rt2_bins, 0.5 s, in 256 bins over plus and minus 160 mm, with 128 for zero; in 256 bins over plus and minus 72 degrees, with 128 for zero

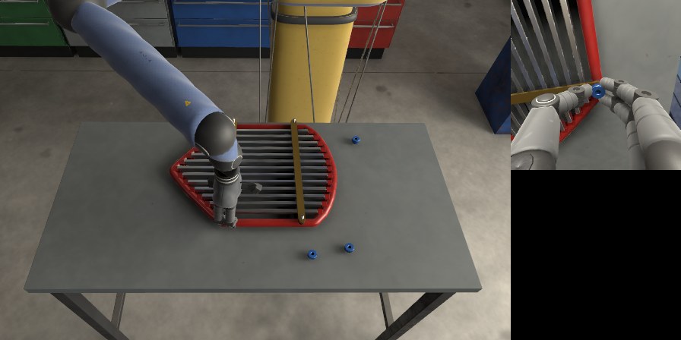R 717 -296 918, 0 0 -100, 98 -21 0, 10, tips 0 -17 175, 15 16 177, -15 16 178. Base. Camera 1266 -232 1881, -59 1 -81, -1 100 1

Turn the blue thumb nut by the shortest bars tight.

0 128 129 128 128 128 105 255 128 119 133 128 134 131 128 135 131 128 128 128
